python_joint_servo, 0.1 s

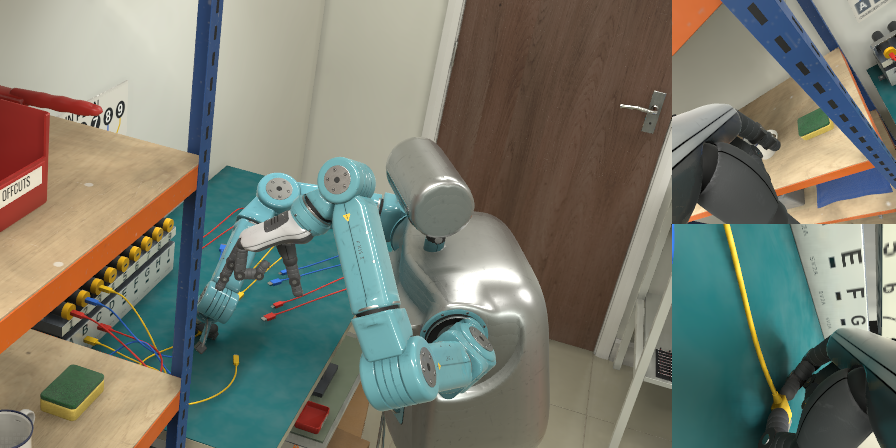R joints 111 11 -119 84 74 -104 101, 546 -187 781, -36 -43 -83, 77 -64 0, 3, tips 18 33 106, 19 60 108, 7 43 65. L joints 139 52 -62 95 90 -115 42, 475 299 1210, 0 0 -100, -100 0 0, 72, tips 15 12 123, 16 -105 124, 6 -44 74. Torso joints 167. Base. Camera 565 1471 1938, -14 -88 -46, -99 9 14
right.servo_j([1.931, 0.186, -2.085, 1.474, 1.284, -1.814, 1.770])
right.gripper.move(0.003)
right.move_thumb(0.018, 0.033, 0.106)
right.move_index(0.019, 0.060, 0.108)
right.move_middle(0.007, 0.043, 0.065)
left.servo_j([2.426, 0.913, -1.089, 1.662, 1.574, -2.006, 0.741])
left.gripper.move(0.072)
left.move_thumb(0.015, 0.012, 0.123)
left.move_index(0.016, -0.105, 0.124)
left.move_middle(0.006, -0.044, 0.074)
torso.move(0.167)
base.move(0.000, 0.000, 0.000)

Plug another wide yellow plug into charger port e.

right.servo_j([1.962, 0.187, -2.088, 1.477, 1.309, -1.817, 1.754])
right.gripper.move(0.000)
right.move_thumb(0.020, 0.051, 0.095)
right.move_index(0.022, 0.041, 0.096)
right.move_middle(0.007, 0.044, 0.063)
left.servo_j([2.421, 0.916, -1.090, 1.667, 1.574, -2.003, 0.743])
left.move_index(0.016, -0.106, 0.124)
torso.move(0.168)
